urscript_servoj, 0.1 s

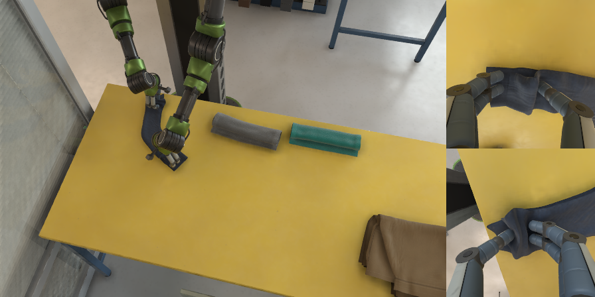R joints -33 -12 82 23 -103 34, 237 -72 820, 0 0 -100, 100 -5 0, 21, tips 0 -18 142, 12 21 145, -12 20 145. L joints -13 21 43 38 -81 60, 488 56 823, -1 0 -100, -52 -85 0, 49, tips 0 33 145, 12 -34 146, -12 -33 146. Torso joints 828. Base. Camera 1177 500 2328, -45 -14 -88, -23 97 -3
servoj([-0.5731, -0.2073, 1.4309, 0.3937, -1.8008, 0.6019]) # right
rq_move(212) # right
set_thumb([0.000, -0.018, 0.142]) # right
set_index([0.012, 0.021, 0.145]) # right
set_middle([-0.012, 0.020, 0.145]) # right
servoj([-0.2311, 0.3579, 0.7536, 0.6678, -1.4129, 1.0458]) # left
rq_move(156) # left
set_thumb([0.000, 0.033, 0.145]) # left
set_index([0.012, -0.034, 0.146]) # left
set_middle([-0.012, -0.033, 0.146]) # left
set_torso([0.828])
set_base([0.000, 0.000, 0.0000])

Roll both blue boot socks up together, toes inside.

servoj([-0.5727, -0.2065, 1.4292, 0.3943, -1.8005, 0.6014]) # right
rq_move(239) # right
set_thumb([0.000, -0.012, 0.141]) # right
set_index([0.012, 0.014, 0.143]) # right
set_middle([-0.012, 0.013, 0.143]) # right
servoj([-0.2171, 0.3623, 0.7518, 0.6621, -1.4219, 1.0380]) # left
set_thumb([0.000, 0.034, 0.145]) # left
set_index([0.012, -0.033, 0.146]) # left
set_base([0.000, 0.000, -0.0001])
